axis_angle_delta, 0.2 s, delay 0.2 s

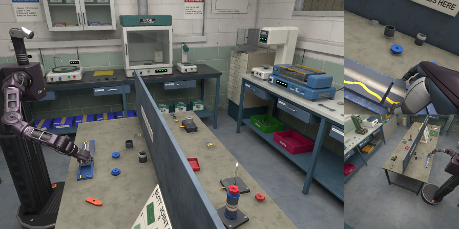R 481 -385 43, -15 35 -93, 98 17 -9, 32, tips 12 9 104, 13 70 105, 5 38 53, -9 35 47, -18 35 43. Base. Camera 951 -1514 812, 2 92 -40, 100 -2 -1

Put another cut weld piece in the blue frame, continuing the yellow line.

position: -0.1 0.0 -0.3; rotation: -0.62 -0.73 0.30 0.1; gripper: 1.7; thumb: 0.2 2.1 -0.3; index: 0.2 -2.1 -0.3; middle: 0.0 0.0 0.1; ring: 0.0 0.0 0.0; little: 0.1 0.0 0.0
base: 0.0 0.0 0.0
